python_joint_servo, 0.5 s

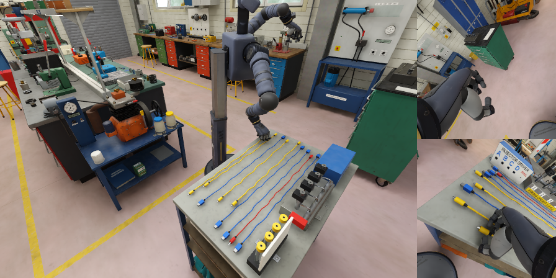R joints -18 65 -74 123 -28 -84 154, 128 -331 1, 7 9 -99, 53 -85 -4, 13, tips 17 27 107, 17 67 108, 6 43 74, -10 40 66, -22 39 60. L joints 122 17 -81 113 88 -99 95, 411 -22 545, 0 0 -100, -100 0 0, 13, tips 17 -27 106, 17 -67 107, 6 -43 74, -10 -40 66, -21 -39 60. Torso joints 895. Base. Camera -421 -1331 807, 13 80 -59, 98 -19 -4
right.servo_j([-0.314, 1.129, -1.286, 2.143, -0.492, -1.464, 2.683])
right.gripper.move(0.013)
right.move_thumb(0.017, 0.027, 0.107)
right.move_index(0.017, 0.067, 0.108)
right.move_middle(0.006, 0.043, 0.074)
right.move_ring(-0.010, 0.040, 0.066)
right.move_little(-0.022, 0.039, 0.060)
left.servo_j([2.128, 0.291, -1.414, 1.964, 1.543, -1.725, 1.666])
left.gripper.move(0.013)
left.move_thumb(0.017, -0.027, 0.106)
left.move_index(0.017, -0.067, 0.107)
left.move_middle(0.006, -0.043, 0.074)
left.move_ring(-0.010, -0.040, 0.066)
left.move_little(-0.021, -0.039, 0.060)
torso.move(0.895)
base.move(0.000, 0.000, 0.000)

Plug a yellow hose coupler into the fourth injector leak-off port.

right.servo_j([-0.300, 1.117, -1.296, 2.115, -0.488, -1.449, 2.689])
right.move_little(-0.021, 0.039, 0.060)
left.servo_j([2.128, 0.289, -1.414, 1.960, 1.543, -1.725, 1.664])
left.move_middle(0.006, -0.043, 0.075)
